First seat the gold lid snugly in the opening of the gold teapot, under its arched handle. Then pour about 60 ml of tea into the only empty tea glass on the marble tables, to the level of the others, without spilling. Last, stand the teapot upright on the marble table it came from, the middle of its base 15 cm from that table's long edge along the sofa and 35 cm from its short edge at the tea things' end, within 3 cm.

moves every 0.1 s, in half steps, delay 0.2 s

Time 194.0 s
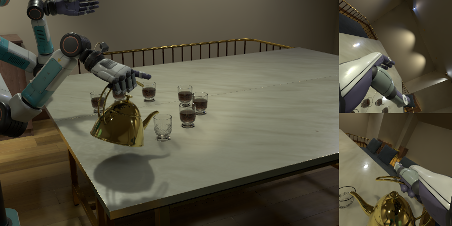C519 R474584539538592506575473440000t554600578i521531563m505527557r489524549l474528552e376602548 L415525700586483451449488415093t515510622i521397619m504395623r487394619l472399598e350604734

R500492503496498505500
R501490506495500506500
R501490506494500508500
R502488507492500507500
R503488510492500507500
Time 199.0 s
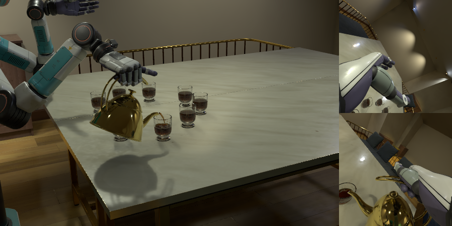C519 R477582542527596493578474443000t554600578i521531562m505527557r489524549l474527552e381594546 L415525700586483451449488415093t515510622i521397619m504395623r487394619l472399598e350604734

hold
hold
R496492499
hold
R499496502502500501500
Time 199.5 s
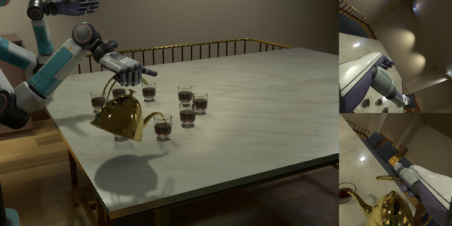C519 R476582542527596493578474443000t554600578i521531562m505527557r489524549l474527552e380594545 L415525700585483451449488415093t515510622i521397619m504395623r487394619l472399598e350604734

R497496500503500500500
R494498495505500496500
R490500493509500494500
R490502490512500491500
R491500488512500491500
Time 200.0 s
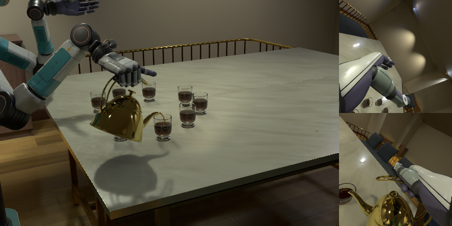C519 R476582541529596496578474443000t554600578i521531562m505527557r489524549l474527552e380595546 L415525700586483451449488415093t515510622i521397619m504395623r487394619l472399598e350604734

R489502489512500491500
R490502490509500492500
R492500494506500495500
R492496497504500498500
R496494499
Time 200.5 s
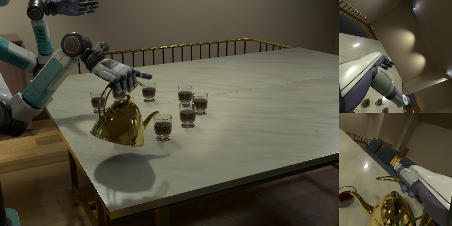C519 R475585539538592506575473440000t554600578i521531562m505527557r489524549l474527551e376603549 L415525700586483451449488415093t515510622i521397619m504395623r487394619l472399598e350604734

R498494499500500500500
hold
R497494500
hold
hold
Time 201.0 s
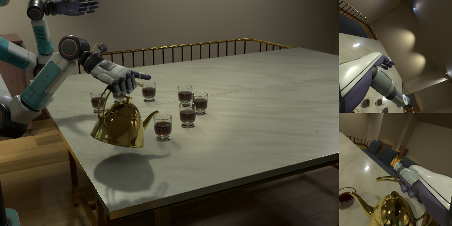C519 R474585538540591508575473439000t554600578i521531562m505527557r489524549l474527551e375604549 L415525700586483451449488415093t515510622i521397619m504395623r487394619l472399598e350604734

hold
hold
hold
hold
L496498499
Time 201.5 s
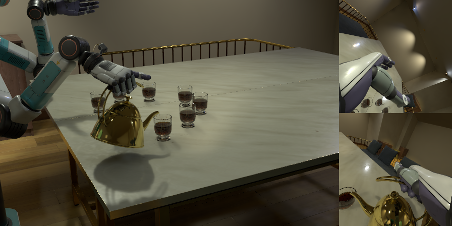C519 R474585538540591508575473439000t554600578i521531562m505527557r489524549l474527551e375604549 L415525700586483451449488415093t515510622i521397619m504395623r487394619l472399598e350604734

hold
hold
hold
hold
hold
